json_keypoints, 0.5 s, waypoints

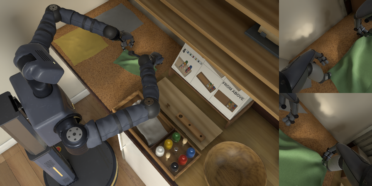R 660 61 21, 10 4 -99, 91 41 11, 0, tips 17 45 122, 24 58 125, 6 54 124, -10 43 56, -22 42 51. L 594 246 38, 0 0 -100, -98 -17 0, 30, tips 15 -24 125, 23 -69 125, 6 -69 125, -10 -40 66, -22 -39 60. Base. Camera 67 -691 1332, 27 42 -87, 84 -55 0
{"right": {"points": [648.3, 56.2, 140.7, 650.8, 57.2, 20.4, 668.9, 65.4, 22.5], "thumb": [17.2, 45.2, 122.3], "index": [23.8, 57.7, 125.2], "middle": [5.5, 54.4, 123.7], "ring": [-9.7, 43.0, 55.8], "little": [-21.8, 41.5, 50.8]}, "left": {"points": [594.2, 246.6, 157.9, 569.4, 242.0, 37.9, 618.5, 250.7, 37.8], "thumb": [15.2, -24.4, 124.5], "index": [23.5, -69.0, 125.3], "middle": [6.1, -69.4, 125.0], "ring": [-9.9, -40.2, 66.0], "little": [-21.6, -38.9, 59.7]}, "base": [0.0, 0.0, 0.000]}

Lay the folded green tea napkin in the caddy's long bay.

{"right": {"points": [648.4, 56.2, 140.4, 650.9, 57.2, 20.0, 669.0, 65.3, 22.1], "thumb": [18.2, 61.7, 114.6], "index": [21.3, 46.2, 120.7], "middle": [5.0, 46.7, 120.0], "ring": [-9.8, 42.6, 55.9], "little": [-21.1, 40.8, 51.4]}, "left": {"points": [590.6, 241.2, 154.5, 565.1, 240.7, 34.0, 620.8, 242.6, 35.1], "thumb": [15.1, -21.0, 124.5], "index": [23.5, -72.9, 125.3], "middle": [6.1, -72.8, 125.1], "ring": [-9.9, -40.2, 66.1], "little": [-21.4, -38.9, 59.8]}, "base": [0.1, 0.0, 0.000]}
